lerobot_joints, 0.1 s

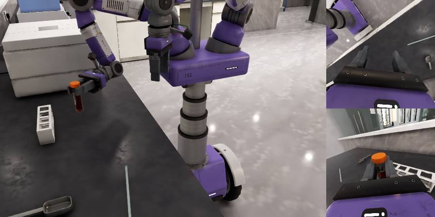R joints 112 50 14 135 124 98 -23, 134 -568 163, 65 -76 0, -76 -65 0, 26. L joints -48 67 25 66 -34 72 -55, 303 -300 250, 0 0 -100, 72 -69 0, 66. Torso joints 287. Camera 1088 -599 588, -81 32 -49, 37 93 -1
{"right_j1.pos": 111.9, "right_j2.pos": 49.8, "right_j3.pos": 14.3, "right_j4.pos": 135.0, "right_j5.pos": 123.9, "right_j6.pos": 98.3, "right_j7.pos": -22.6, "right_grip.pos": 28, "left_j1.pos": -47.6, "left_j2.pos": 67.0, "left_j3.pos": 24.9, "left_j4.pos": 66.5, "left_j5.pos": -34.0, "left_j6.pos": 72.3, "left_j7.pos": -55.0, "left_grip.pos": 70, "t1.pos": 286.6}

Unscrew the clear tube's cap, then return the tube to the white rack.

{"right_j1.pos": 109.8, "right_j2.pos": 50.1, "right_j3.pos": 11.5, "right_j4.pos": 135.9, "right_j5.pos": 115.1, "right_j6.pos": 97.0, "right_j7.pos": -24.1, "right_grip.pos": 0, "left_j1.pos": -48.3, "left_j2.pos": 69.3, "left_j3.pos": 26.6, "left_j4.pos": 63.8, "left_j5.pos": -35.5, "left_j6.pos": 73.5, "left_j7.pos": -62.8, "left_grip.pos": 67, "t1.pos": 286.7}
